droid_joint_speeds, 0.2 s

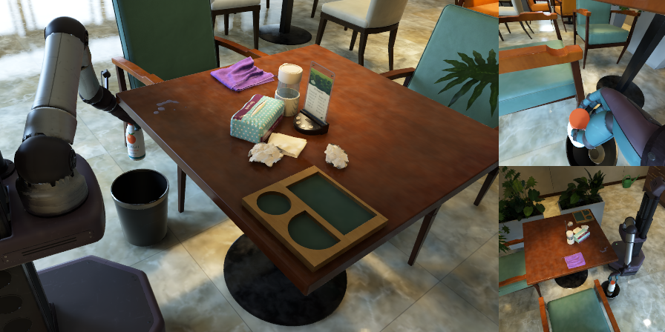R joints -69 64 4 77 104 -40 -12, 372 577 547, 15 50 -85, 91 -42 -8, 35, tips 15 21 124, 21 71 126, 4 70 125, -12 63 122, -28 66 109. Torso joints 427. Base. Camera 86 -814 1402, 40 68 -61, 88 -46 7

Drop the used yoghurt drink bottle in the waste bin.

[-0.06, 0.39, -0.33, 0.04, -0.82, 0.52, 0.71, 0.79, 0.000, 0.000, 0.000, 0.000, 0.000, 0.000, 0.000, 0.000, 0.000, 0.000, 0.000, 0.000, 0.000, 0.000, 0.000, 0.000, 0.000, 0.000, 0.00]
